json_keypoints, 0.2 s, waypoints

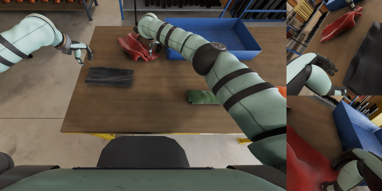R 655 -61 17, -9 13 -99, 65 -74 -15, 37, tips 13 14 105, 18 64 105, 4 64 105. L 528 279 77, -15 2 -99, -90 42 14, 36, tips 12 -14 104, 18 -63 105, 3 -63 105. Base. Head 0 55. Camera 133 2 478, 46 0 -89, 0 -100 0
{"right": {"points": [665.0, -75.9, 135.2, 636.1, -39.5, 20.9, 673.2, -82.0, 12.2], "thumb": [12.9, 14.3, 104.6], "index": [17.6, 64.4, 105.2], "middle": [3.5, 63.8, 105.2]}, "left": {"points": [545.6, 276.2, 195.7, 502.7, 291.0, 81.1, 553.2, 267.3, 73.0], "thumb": [12.2, -14.5, 103.9], "index": [17.6, -63.4, 105.3], "middle": [3.1, -63.4, 104.9]}, "base": [0.0, 0.0, 0.000], "head": [0.000, 0.959]}

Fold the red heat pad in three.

{"right": {"points": [664.9, -76.5, 131.4, 634.5, -38.7, 17.4, 674.4, -84.4, 8.1], "thumb": [12.6, 14.3, 104.8], "index": [17.6, 69.2, 105.5], "middle": [3.5, 67.3, 106.1]}, "left": {"points": [546.2, 276.1, 195.5, 503.3, 290.9, 80.9, 553.6, 267.3, 72.8], "thumb": [12.3, -14.6, 103.9], "index": [17.6, -63.1, 105.3], "middle": [3.1, -63.5, 104.8]}, "base": [0.0, -0.1, 0.000]}
